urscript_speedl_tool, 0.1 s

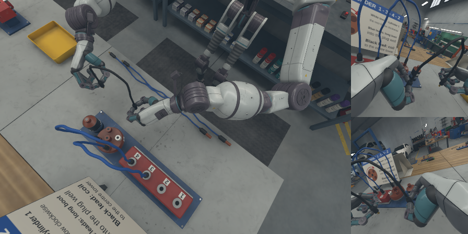R -251 571 330, 60 59 -54, -68 1 -74, 2, tips 25 41 134, 27 73 135, 9 56 78. L -117 583 245, -67 60 44, 56 1 83, 3, tips 24 -41 133, 27 -73 135, 9 -56 78. Base. Camera 719, 8 94 33, 100 -8 0

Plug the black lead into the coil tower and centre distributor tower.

speedl(in_tool([0.032, 0.160, 0.013, -0.30, 0.02, 0.23]), a=5) # right
rq_move(255) # right
set_thumb([-0.002, 0.016, -0.008]) # right
set_index([0.002, -0.010, -0.005]) # right
set_middle([0.000, 0.000, 0.000]) # right
speedl(in_tool([-0.014, -0.024, 0.062, 0.48, 0.01, -0.37]), a=5) # left
rq_move(255) # left
set_thumb([0.000, 0.000, 0.000]) # left
set_index([0.001, 0.010, -0.009]) # left
set_middle([0.000, 0.000, 0.000]) # left
set_base([0.000, 0.000, 0.00])
